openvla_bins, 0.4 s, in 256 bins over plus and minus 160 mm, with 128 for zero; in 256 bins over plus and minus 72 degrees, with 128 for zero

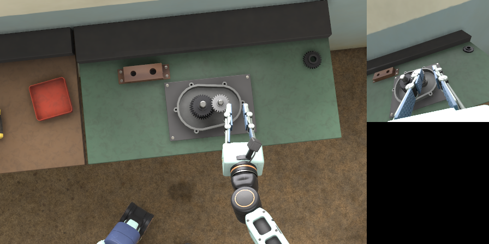R 142 -25 1302, -1 -77 64, 100 -2 -1, 30. Camera 1427, -1 -8 -100

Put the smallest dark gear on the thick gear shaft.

186 91 149 130 129 145 74
